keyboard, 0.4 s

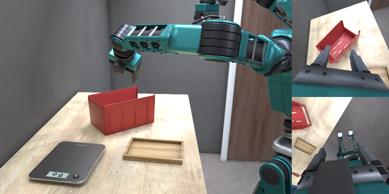R 249 128 1187, 0 100 0, 76 0 65, 94. L -70 238 955, -3 69 72, 88 37 -31, 60. Camera 482, 0 32 95, 100 0 0

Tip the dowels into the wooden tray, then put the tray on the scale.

L> a38 f25 w2 i7 q20 l8
